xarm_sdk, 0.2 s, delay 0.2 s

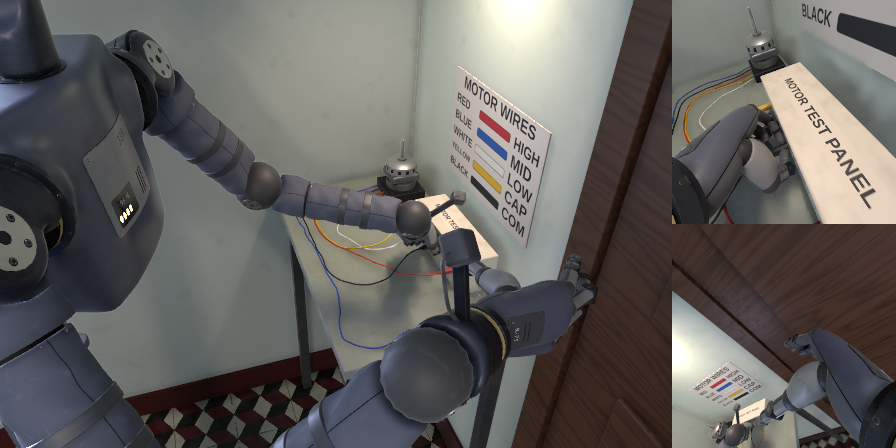R 590 -122 445, 9 96 -26, 100 -10 -1, 96, tips 15 -12 123, 21 106 124, 4 106 125, -13 107 122, -28 104 102. L 589 426 37, 41 11 -90, 27 -96 1, 1, tips 18 -35 106, 19 -56 108, 7 -45 62, -10 -43 56, -22 -42 51. Camera 413 -597 841, -4 81 -58, 100 3 -2
right.set_servo_cartesian([590.1, -121.8, 445.0, -178.2, -75.0, 82.7])
right.set_gripper_position(850)
right.move_thumb(14.9, -12.0, 123.1)
right.move_index(21.1, 105.6, 124.2)
right.move_middle(3.9, 106.3, 125.3)
right.move_ring(-12.5, 106.7, 121.6)
right.move_little(-28.1, 104.4, 102.2)
left.set_servo_cartesian([588.5, 425.9, 37.1, 179.5, -25.3, 15.6])
left.set_gripper_position(10)
left.move_thumb(17.9, -34.6, 105.9)
left.move_index(19.4, -56.2, 107.6)
left.move_middle(6.9, -45.3, 62.4)
left.move_ring(-10.3, -42.9, 56.0)
left.move_little(-22.1, -42.1, 51.3)

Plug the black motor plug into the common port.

right.set_servo_cartesian([592.8, -121.2, 443.8, -177.7, -75.0, 82.1])
left.set_servo_cartesian([586.6, 424.8, 37.2, 179.9, -25.6, 15.5])
left.set_gripper_position(53)
left.move_thumb(17.6, -30.4, 105.7)
left.move_index(18.7, -59.7, 107.8)
left.move_middle(6.8, -45.3, 62.3)
left.move_ring(-10.4, -43.0, 55.6)
left.move_little(-21.6, -41.9, 51.6)
